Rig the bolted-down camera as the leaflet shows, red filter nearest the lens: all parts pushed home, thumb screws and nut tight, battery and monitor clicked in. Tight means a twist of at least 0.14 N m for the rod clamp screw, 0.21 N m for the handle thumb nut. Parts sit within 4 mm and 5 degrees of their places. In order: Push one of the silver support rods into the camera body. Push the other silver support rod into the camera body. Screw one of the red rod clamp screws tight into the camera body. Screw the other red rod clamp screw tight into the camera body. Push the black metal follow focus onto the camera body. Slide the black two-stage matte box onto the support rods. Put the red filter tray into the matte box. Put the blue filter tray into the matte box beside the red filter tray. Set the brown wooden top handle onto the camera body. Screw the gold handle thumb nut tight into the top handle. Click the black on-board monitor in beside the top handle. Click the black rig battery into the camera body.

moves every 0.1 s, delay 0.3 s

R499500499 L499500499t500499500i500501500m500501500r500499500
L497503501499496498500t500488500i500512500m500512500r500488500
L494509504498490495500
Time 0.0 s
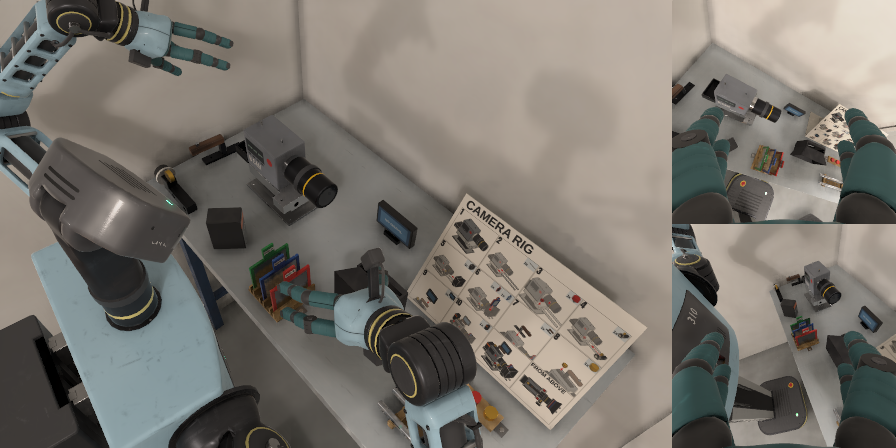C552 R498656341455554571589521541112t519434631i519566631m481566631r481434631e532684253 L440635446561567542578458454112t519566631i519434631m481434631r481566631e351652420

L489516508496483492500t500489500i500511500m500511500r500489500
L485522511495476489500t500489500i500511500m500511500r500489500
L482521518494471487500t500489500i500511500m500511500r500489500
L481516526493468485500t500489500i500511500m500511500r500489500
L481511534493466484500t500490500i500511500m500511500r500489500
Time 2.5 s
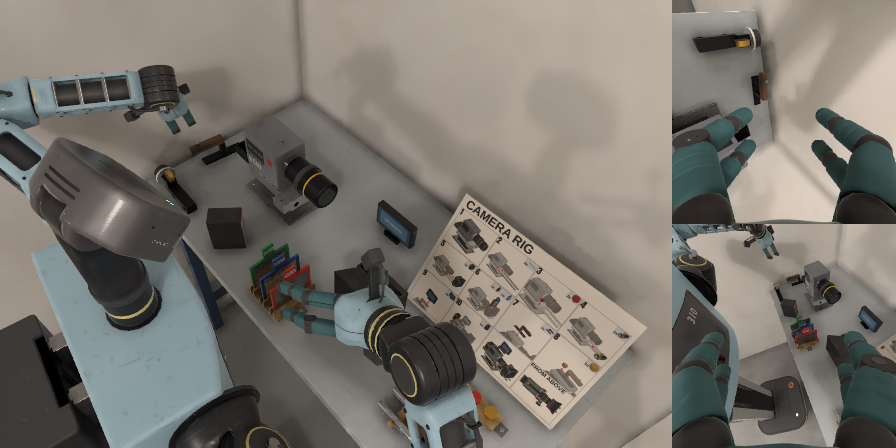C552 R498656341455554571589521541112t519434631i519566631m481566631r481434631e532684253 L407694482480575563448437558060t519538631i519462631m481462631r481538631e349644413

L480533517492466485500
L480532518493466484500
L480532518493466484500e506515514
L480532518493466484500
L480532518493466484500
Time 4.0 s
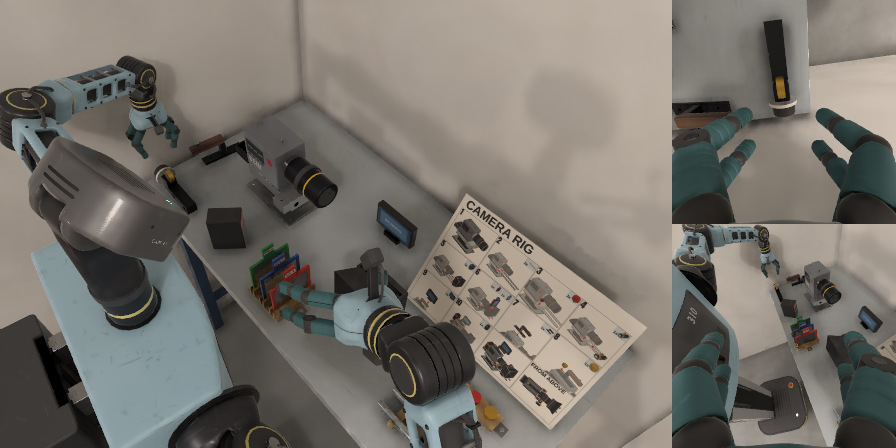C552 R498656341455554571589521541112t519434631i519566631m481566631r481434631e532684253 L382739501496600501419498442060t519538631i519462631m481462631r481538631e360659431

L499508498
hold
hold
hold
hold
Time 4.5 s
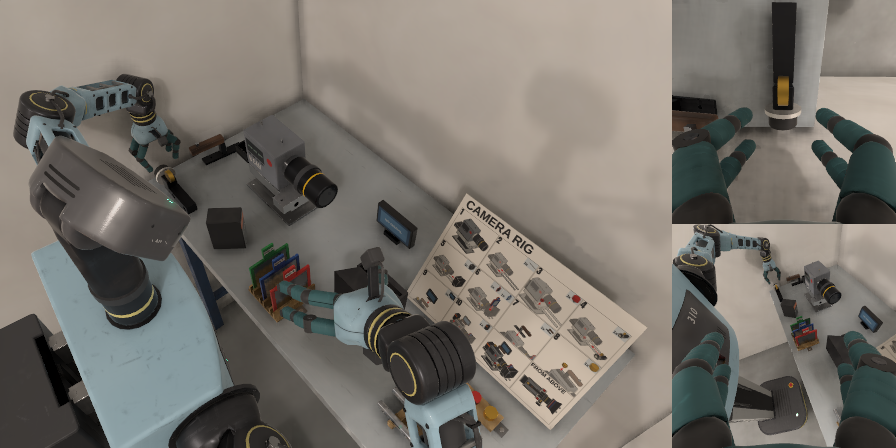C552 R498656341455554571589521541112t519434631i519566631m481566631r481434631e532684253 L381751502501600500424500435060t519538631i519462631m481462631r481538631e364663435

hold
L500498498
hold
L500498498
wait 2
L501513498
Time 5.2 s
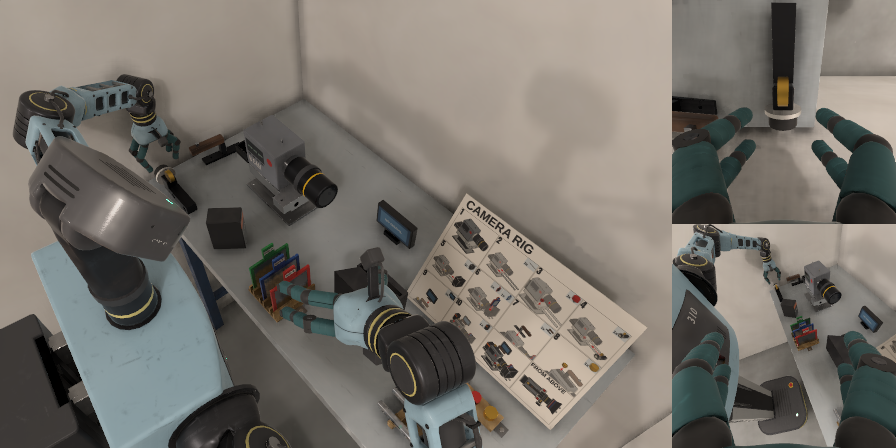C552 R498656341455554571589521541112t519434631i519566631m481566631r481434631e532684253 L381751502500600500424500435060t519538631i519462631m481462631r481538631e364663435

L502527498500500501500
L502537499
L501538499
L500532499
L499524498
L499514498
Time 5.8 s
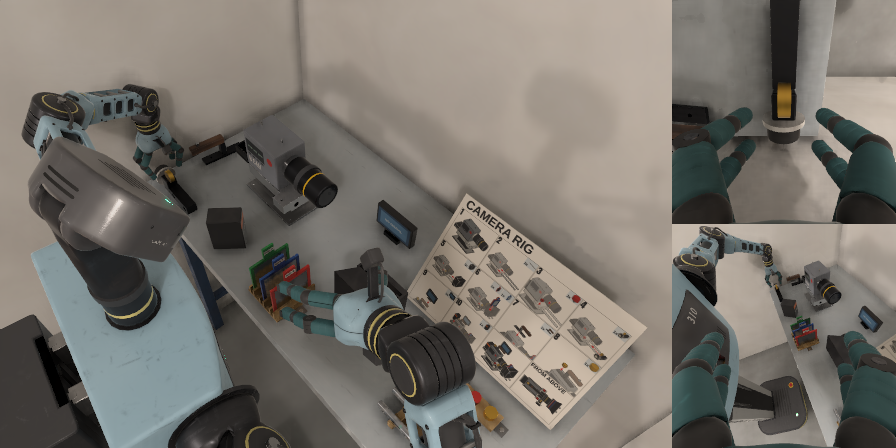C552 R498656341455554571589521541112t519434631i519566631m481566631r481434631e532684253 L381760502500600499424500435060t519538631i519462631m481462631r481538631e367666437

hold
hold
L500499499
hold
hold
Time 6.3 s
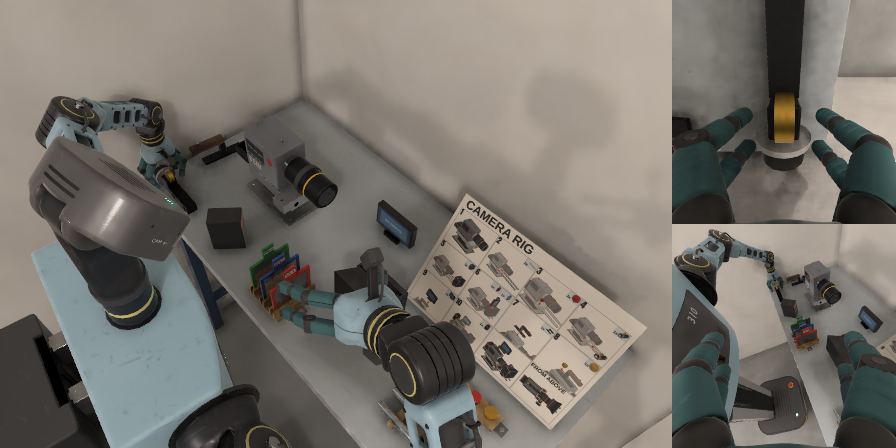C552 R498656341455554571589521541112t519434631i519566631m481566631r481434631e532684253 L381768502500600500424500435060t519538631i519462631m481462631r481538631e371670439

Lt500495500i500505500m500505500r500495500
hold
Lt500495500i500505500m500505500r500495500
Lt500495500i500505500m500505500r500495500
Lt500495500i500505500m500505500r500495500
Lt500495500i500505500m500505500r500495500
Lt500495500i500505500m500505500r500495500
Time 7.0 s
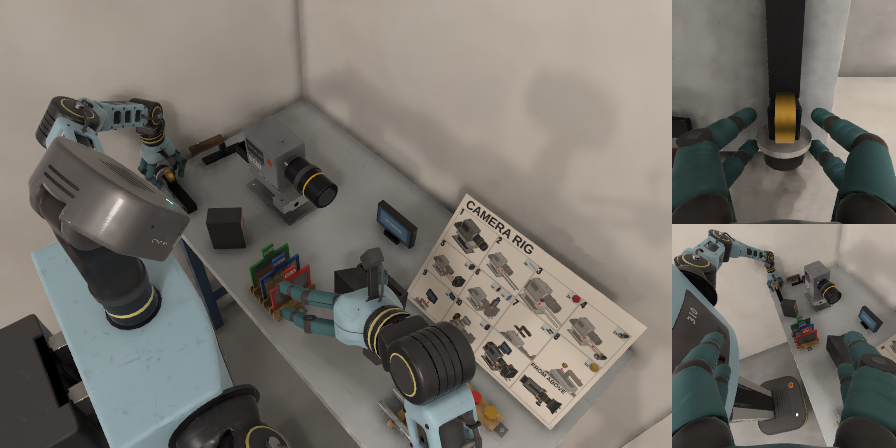C552 R498656341455554571589521541112t519434631i519566631m481566631r481434631e532684253 L381768502500600500424500435050t519533631i519466631m481466631r481533631e371670439

Lt500494500i500505500m500501500r500499500
Lt500494500i500505500
Lt500494500i500505500
Lt500494500i500505500
Lt500494500i500505500
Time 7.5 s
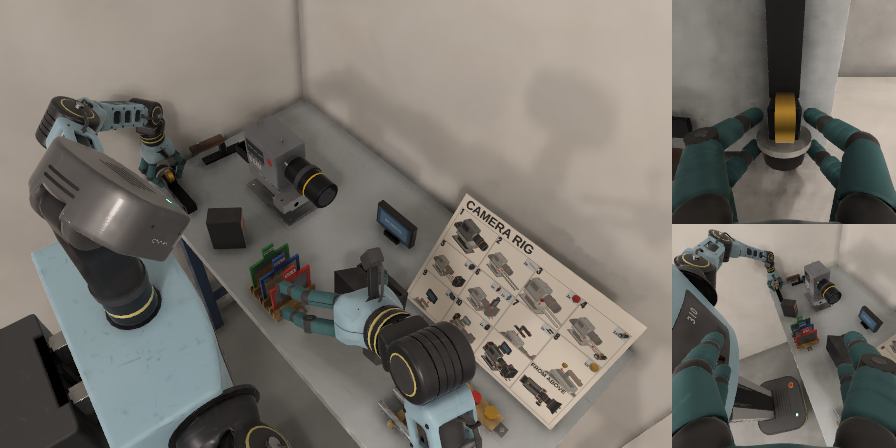C552 R498656341455554571589521541112t519434631i519566631m481566631r481434631e532684253 L381768502500600500424500435038t519526631i519472631m481470631r481530631e371670439

Lt500499500i500505500
Lt500493497i500508497m500509498r500491498
Lt500482492i500525489m500527491r500473491
Lt500471486i500538478m500541481r500459481
Lt500470484i500542474m500545477r500456477
hold
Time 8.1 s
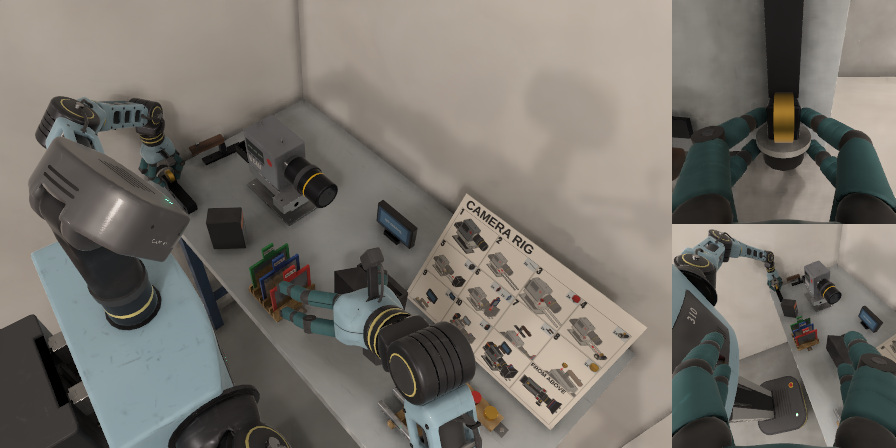C552 R498656341455554571589521541112t519434631i519566631m481566631r481434631e532684253 L381768502500600500424500435026t519521632i519478631m481470631r481529631e371670439

Li500542474r500458478
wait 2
L501483499
L503466499501503500500
L510446501503512499500
L516431502506521499500e474478483
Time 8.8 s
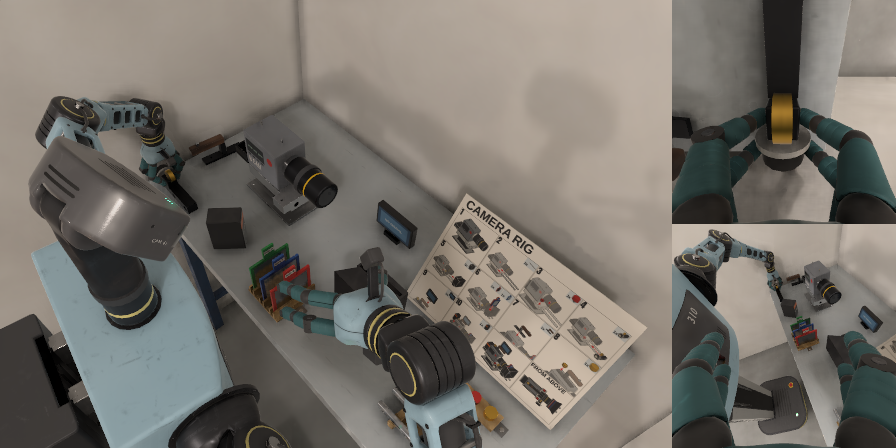C552 R498656341455554571589521541112t519434631i519566631m481566631r481434631e532684253 L381768502499600500424500435023t519518630i519479631m481472631r481527630e371670439

L523422504508529499500
L527419505510534500500
L528419506510536500500
L528420505510537500500
L525426499508538500500
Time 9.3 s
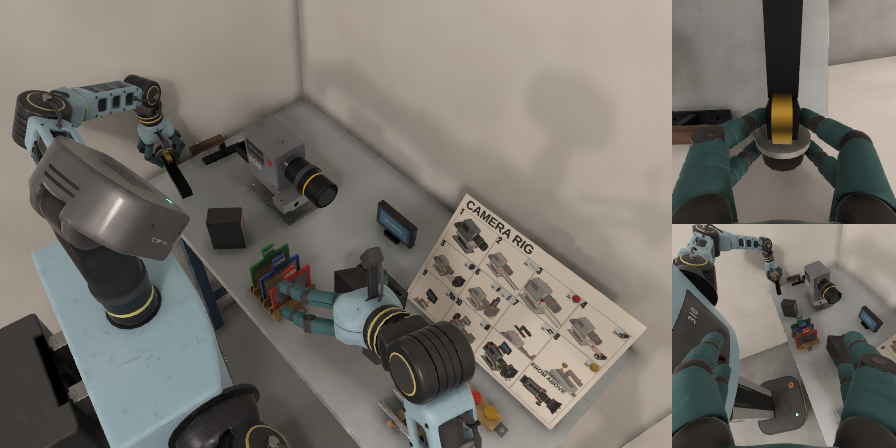C552 R498656341455554571589521541112t519434631i519566631m481566631r481434631e532684253 L386747503500600506413503451023t519518630i519479631m481472631r481527630e362662433

L521435490506538501500e490496489
L515447479503538502500
L510457469501539504500
L506464462499539505500
L504468459498539506500
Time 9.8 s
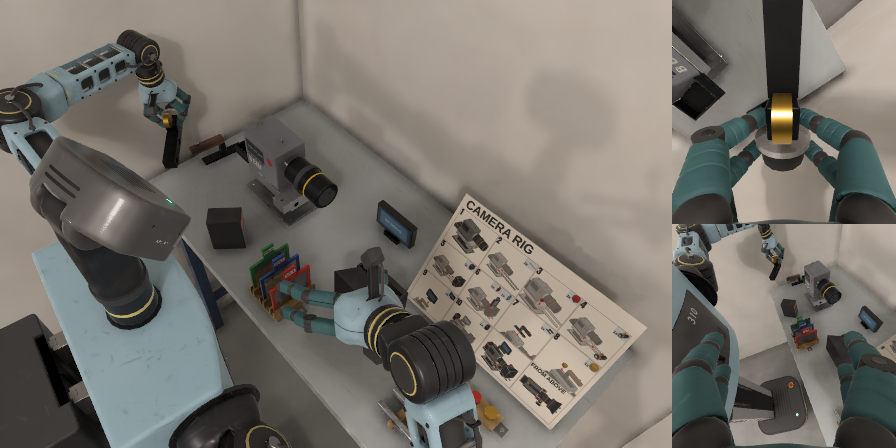C552 R498656341455554571589521541112t519434631i519566631m481566631r481434631e532684253 L397716505506598518400506503023t519518630i519479631m481472631r481527630e357657428

L504470458497539506500
L503470458497539506500e490498486
L504470458497539506500
L503471458497538506500
L504471458497538506500
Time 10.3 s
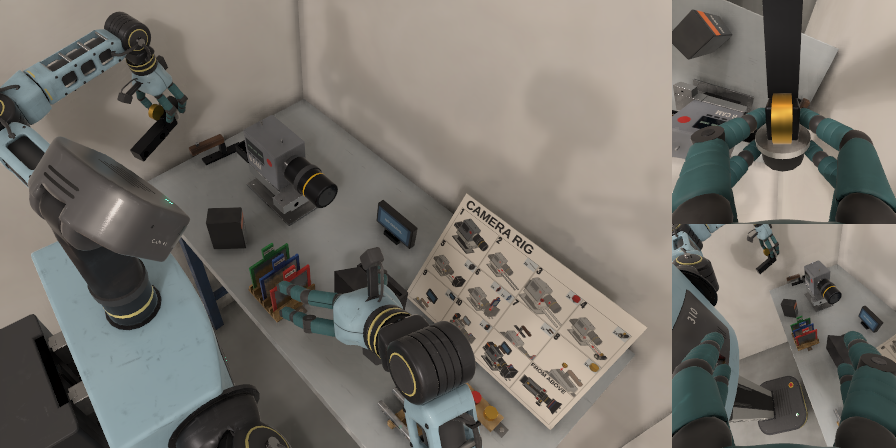C552 R498656341455554571589521541112t519434631i519566631m481566631r481434631e532684253 L400702492508599515414500551023t519518630i519479631m481472631r481527630e351654421

L503470458497539506500
L503470458498539506500e495490488
L503471460498539505500e496481485
L503474467498539503500e498475484
L503478478497539500500e501473486
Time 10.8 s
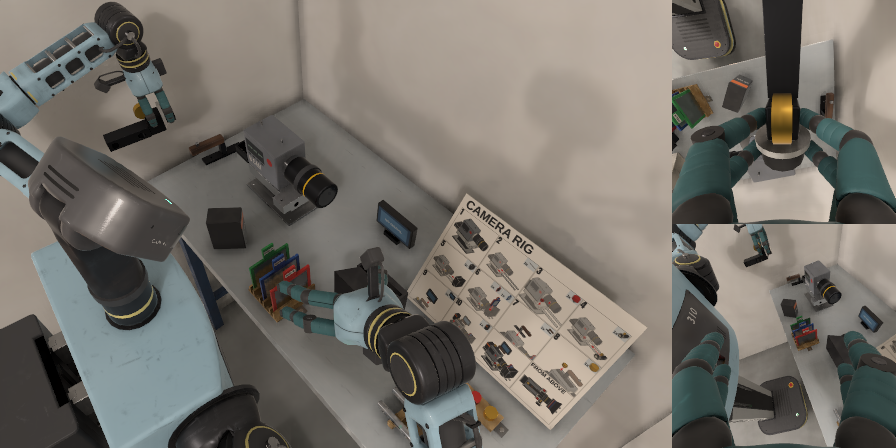C552 R498656341455554571589521541112t519434631i519566631m481566631r481434631e532684253 L402689474505600508458495591023t519518630i519479631m481472631r481527630e348653415

L503483495497539496500t500472486i500542473e503484496
L503488510497538492500e505498508
L502492521497537490500e506507516
L502494525497537488500e509504518
L501494526498536488500e511504520
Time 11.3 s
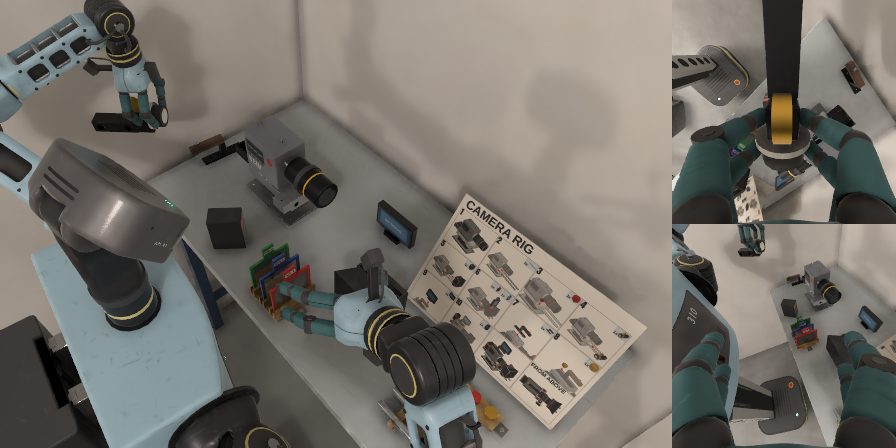C552 R498656340455554571589521541112t519434631i519566631m481566631r481434631e532684253 L403679462505600503513496599023t519518630i519479631m481472631r481527630e347645410

L501494526498536488500e514500521
L501498525499536489500e516501523
L500505522500537491500e516499521
L498520518502537494500e512503516
L495536513504538497500
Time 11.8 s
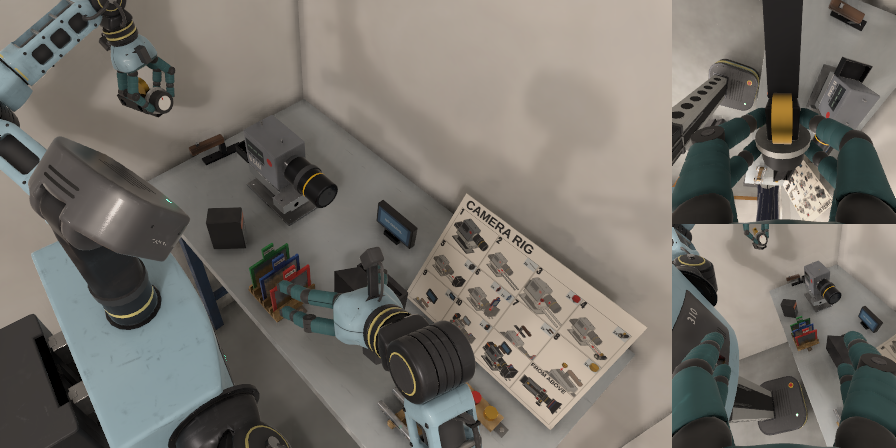C552 R498656341455554571589521541112t519434631i519566631m481566631r481434631e532684253 L404676472520598492562494578023t519518630i519479631m481472631r481527630e351647417

L493549509507538500500
L491557506509538501500
L490560505510537502500
L490562504510537502500
L490562504510537503500
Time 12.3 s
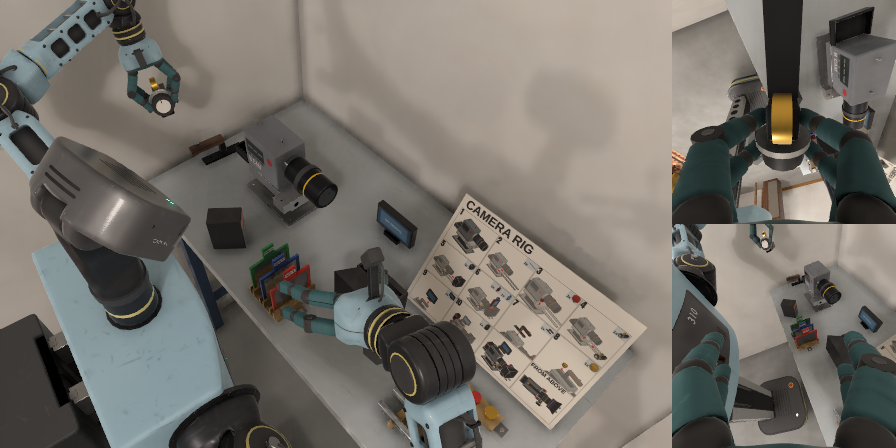C552 R498656341455554571589521541112t519434631i519566631m481566631r481434631e532684253 L404684480522596482591487540023t519518630i519479631m481472631r481527630e356648424

L490562503510538503500
L490562503510538503500
L490562503510538502500
L490561503509537502500
L490558503509535502500
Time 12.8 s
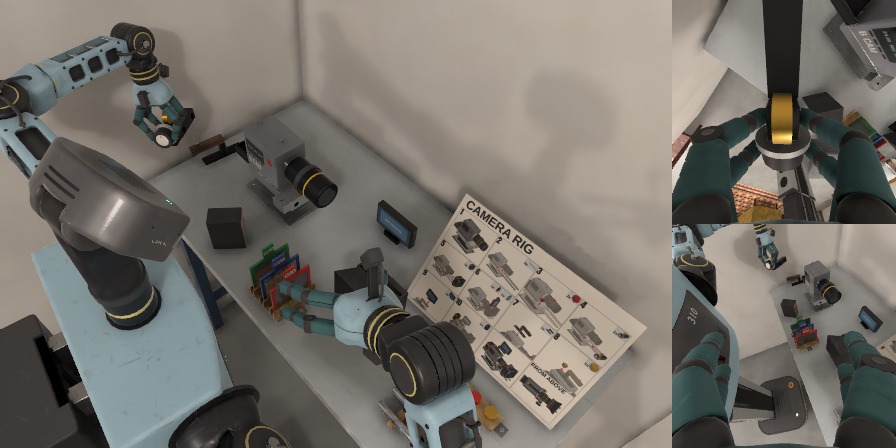C552 R498656341455554571589521541112t519434631i519566631m481566631r481434631e532684253 L399713483509599486597488480023t519518630i519479631m481472631r481527630e356651425

L491550502508530502500
L493540501507524502500
L496524500505516501500
L498511499
hold
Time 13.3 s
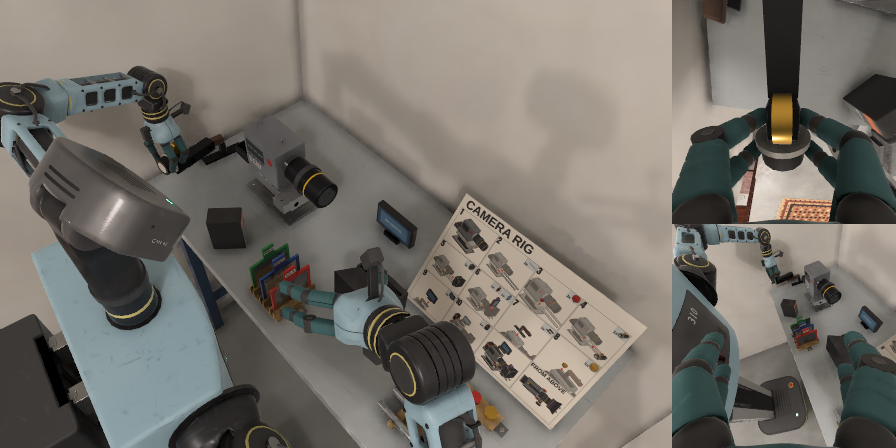C552 R498656341455554571589521541112t519434631i519566631m481566631r481434631e532684253 L395739486501600495575496433023t519518630i519479631m481472631r481527630e358654428

hold
hold
L500511499
L500524499
L500537498
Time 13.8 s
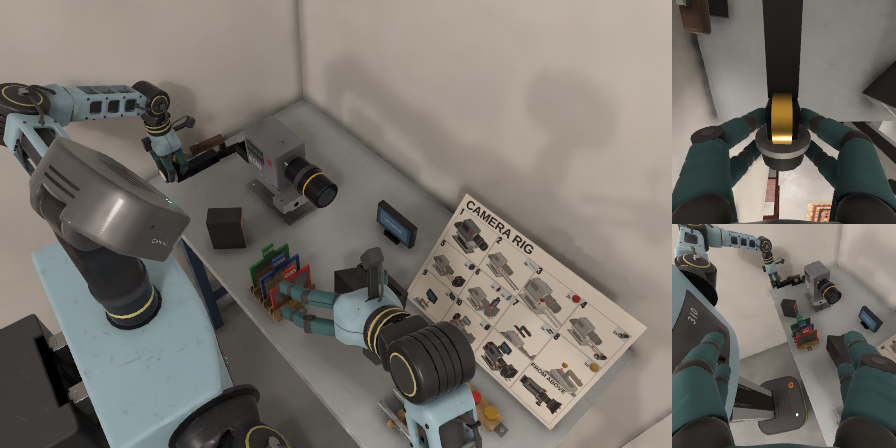C552 R498656341455554571589521541112t519434631i519566631m481566631r481434631e532684253 L394745486500600499564499424023t519518630i519479631m481472631r481527630e358655429

L500542499
L499539498
L499531498
L500518498
L500508498
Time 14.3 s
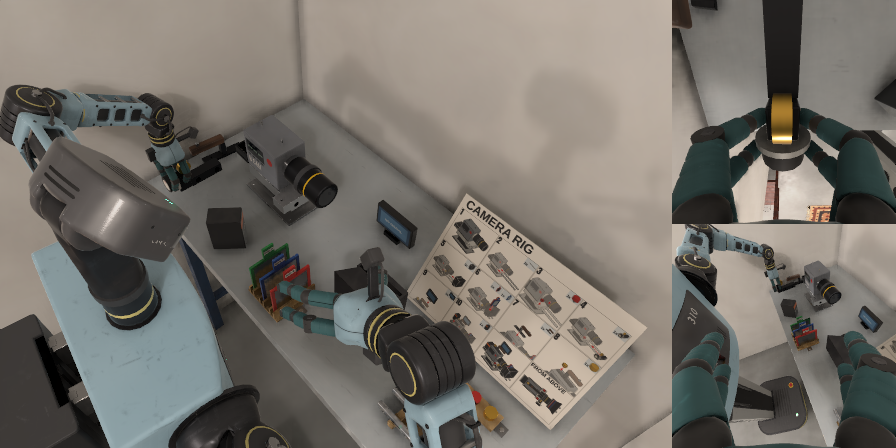C552 R498656341455554571589521541112t519434631i519566631m481566631r481434631e532684253 L394756486500600498565499424023t519518630i519479631m481472631r481527630e361658432

hold
hold
hold
L500500498501500500500
L501502498
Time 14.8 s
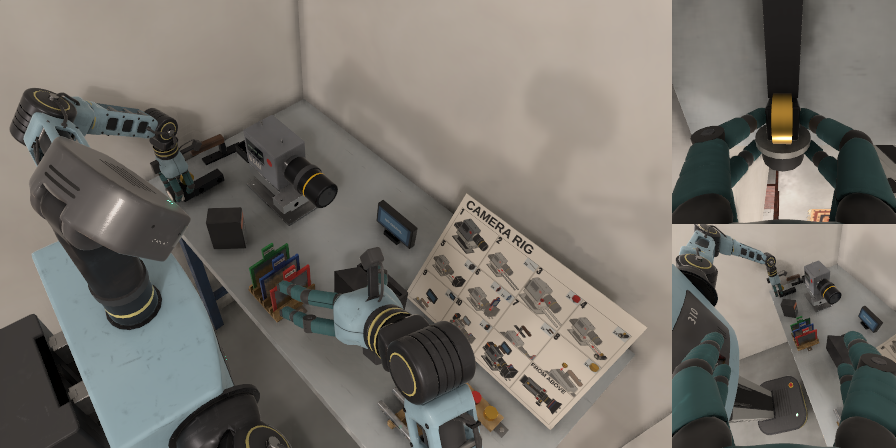C552 R498656341455554571589521541112t519434631i519566631m481566631r481434631e532684253 L394765486500600499565499424023t519518630i519479631m481472631r481527630e364662435

L501504498501501501500
L501505498
L500505498t500473487i500542472m500545476
L500505498
L500505499
L500505499
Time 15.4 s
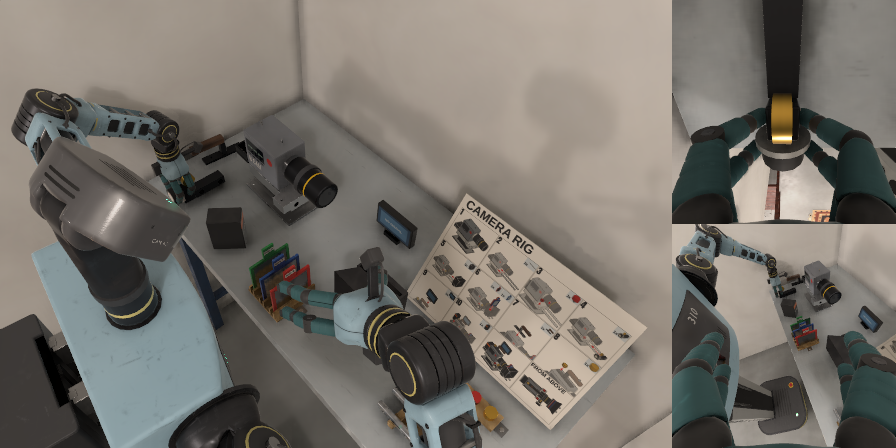C552 R498656341455554571589521541112t519434631i519566631m481566631r481434631e532684253 L394766486499600499564500423023t519518630i519479631m481472631r481527630e365663435

L500498498
hold
hold
hold
hold
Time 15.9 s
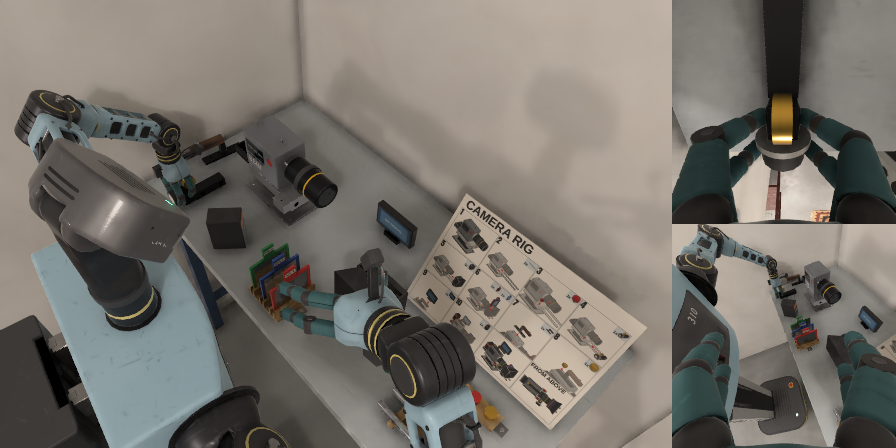C552 R498656340455554571589521541112t519434631i519566631m481566631r481434631e532684253 L394768486499600500564501423023t519518630i519479631m481472631r481527631e365664436

hold
L500499499500500500500t500475489i500539476m500541480r500461481
Lt500488496i500520492m500520494r500481494
Lt500501500i500499500m500499500r500501500
Lt500503500i500497500m500497500r500503500
Lt500504500i500496500m500496500r500504500
Lt500515500i500488500m500489500r500511500
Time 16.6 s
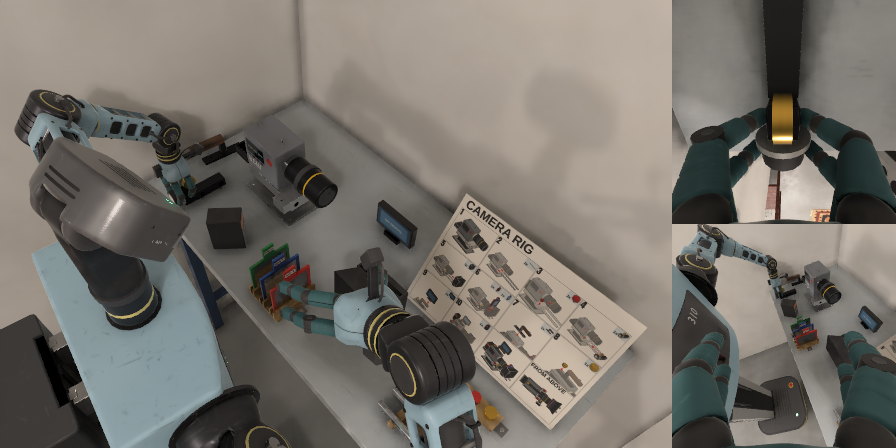C552 R498656341455554571589521541112t519434631i519566631m481566631r481434631e532684253 L395768486499600499564500423023t519519631i519479631m481472631r481527631e365664436

Lt500515500i500487500m500489500r500511500
Lt500511500i500491500m500494500r500506500
Lm500502500r500499500
Lm500505500
hold
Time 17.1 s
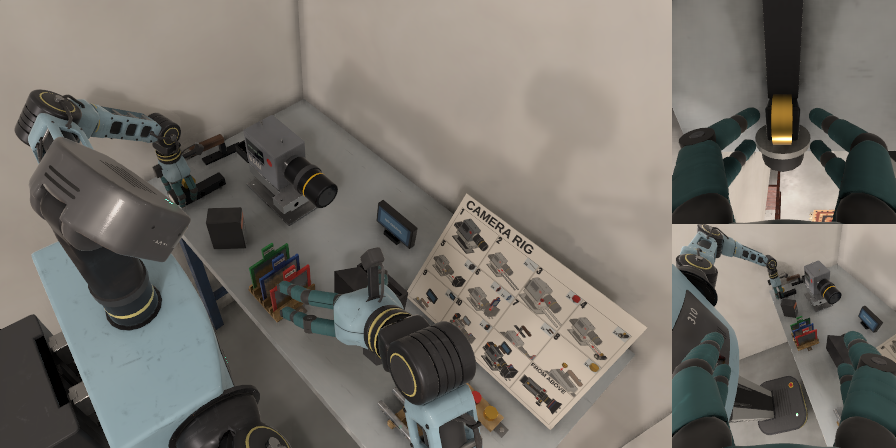C552 R498656341455554571589521541112t519434631i519566631m481566631r481434631e532684253 L395768486499600499564500423050t519534631i519467631m481461631r481538631e365664436

hold
L499484499t500502500i500497500m500498500r500502500
L501468498t500514500i500485500m500486500r500514500
L506449495500502500500t500524500i500474500m500475500r500526500
L514438489500505500500t500522500m500477500r500523500
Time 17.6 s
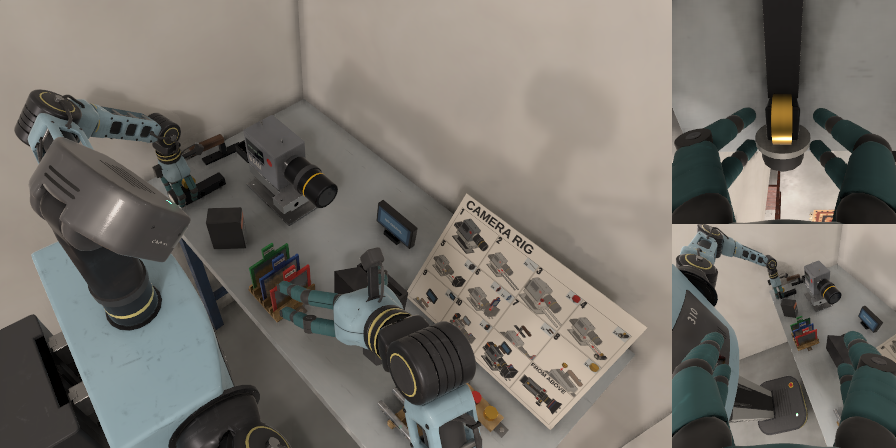C552 R498656341455554571589521541112t519434631i519566631m481566631r481434631e532684253 L395768486499600499564500423054t519535631i519465631m481464631r481535631e365664436

L529436479500510500500t500514500
L542441469499515500500
L552447461499518500500
L557452457499520500500e499497498
L560457455499522500500e503505504
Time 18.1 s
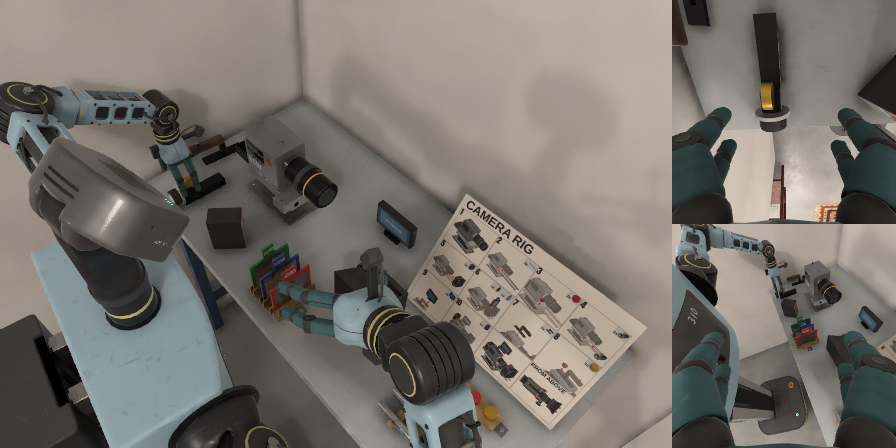C552 R498656341455554571589521541112t519434631i519566631m481566631r481434631e532684253 L401747482499600500558501419103t519560631i519441631m481440631r481560631e360655430

L562463453499523500500e510513512
L565473452499524500500
L567482450499524499500
L569491449499524499500
L570496448499525499500
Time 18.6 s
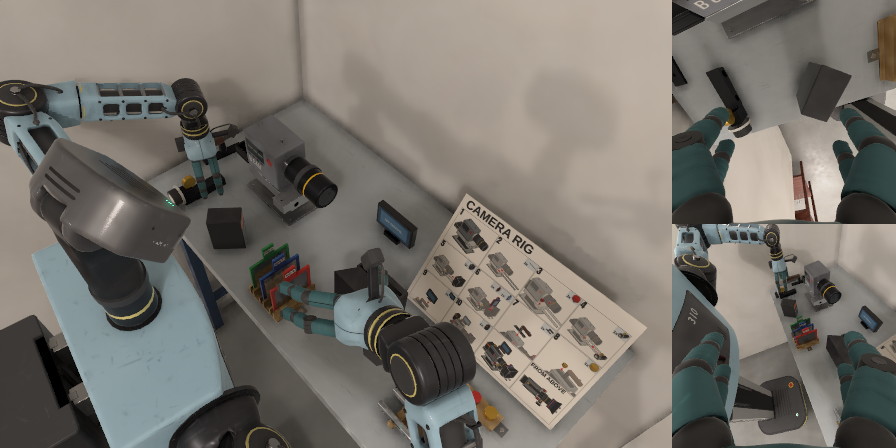C552 R498656341455554571589521541112t519434631i519566631m481566631r481434631e532684253 L425728464498600501531501405106t519561631i519439631m481439631r481561631e359654429

L570498448499525499500
L569499448499525499500e568544526
L569498448500525499500e576541519
L569498448500525499500e581534512
L569497448500524499500
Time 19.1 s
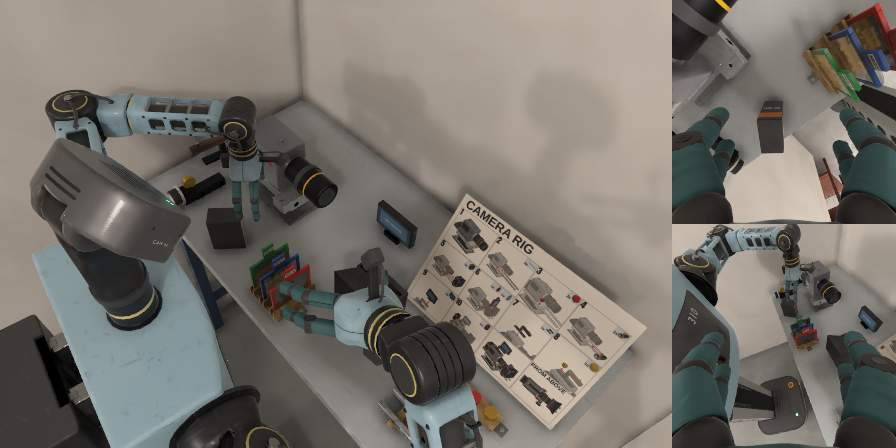C552 R498656341455554571589521541112t519434631i519566631m481566631r481434631e532684253 L451725446499600500500500400106t519561631i519439631m481439631r481561631e375668442

L569496447500524499500
L569493448500525499500e584507490
L568490448500525499500e583497483
L567486449500525499500e578484479
L567485450499524498500e574480472
